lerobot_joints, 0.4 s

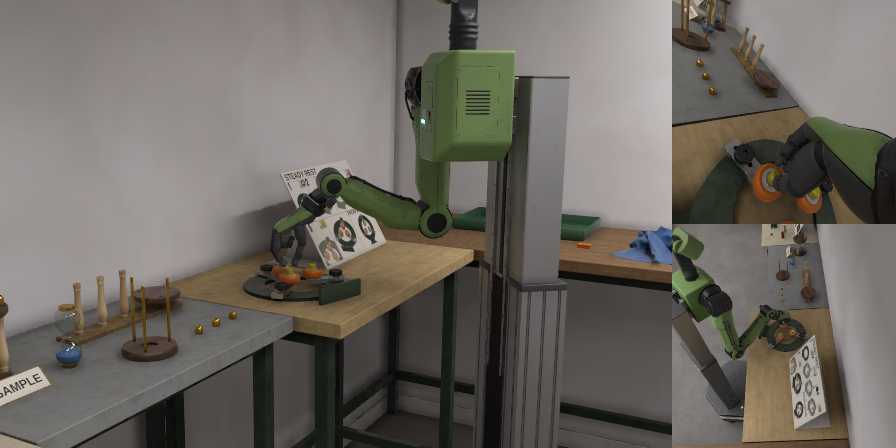R joints -9 7 126 -80 12, 418 -194 81, 0 0 -100, 99 -15 0, 10, tips 15 34 124, 24 60 125, 6 58 126, -10 40 67. Torso joints 852. Base. Camera 667 1727 537, -19 -97 -18, -98 19 1
{"j1.pos": -9.3, "j2.pos": 7.1, "j3.pos": 125.6, "j4.pos": -79.8, "j5.pos": 11.9, "grip.pos": 11, "thumb_x.pos": 14.9, "thumb_y.pos": 33.6, "thumb_z.pos": 124.3, "index_x.pos": 23.7, "index_y.pos": 59.6, "index_z.pos": 125.3, "middle_x.pos": 6.4, "middle_y.pos": 58.4, "middle_z.pos": 125.5, "ring_x.pos": -10.0, "ring_y.pos": 40.4, "ring_z.pos": 66.6, "t1.pos": 851.8, "forward.pos": 0.0, "left.pos": 0.0, "turn_left.pos": 0.0}

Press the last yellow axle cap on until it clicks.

{"j1.pos": -9.3, "j2.pos": 7.0, "j3.pos": 125.7, "j4.pos": -79.8, "j5.pos": 11.9, "grip.pos": 0, "thumb_x.pos": 15.0, "thumb_y.pos": 39.7, "thumb_z.pos": 124.3, "index_x.pos": 23.7, "index_y.pos": 51.4, "index_z.pos": 125.5, "middle_x.pos": 6.4, "middle_y.pos": 50.9, "middle_z.pos": 125.6, "ring_x.pos": -10.0, "ring_y.pos": 41.1, "ring_z.pos": 66.2, "t1.pos": 851.8, "forward.pos": -0.1, "left.pos": 0.0, "turn_left.pos": 0.0}
